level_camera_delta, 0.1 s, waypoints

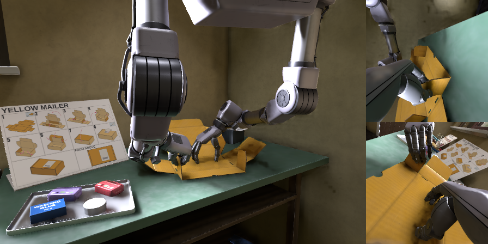R 88 322 949, -1 100 1, -98 -1 -19, 66, tips 14 6 124, 24 87 125, 5 87 125, -14 87 122, -36 86 109. L -22 286 813, -10 77 63, -97 6 -24, 0, tips 15 -40 124, 21 -51 124, 5 -52 125, -11 -53 122, -29 -50 110. Base. Camera 1109, 0 17 99, 100 3 0

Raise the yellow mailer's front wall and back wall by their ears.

R503511493498500502485t507505501i500498500m500498501r500500500l500500500 L495495525473502493500t506466481i499515493m500510495r501507497l500500500 B499500500
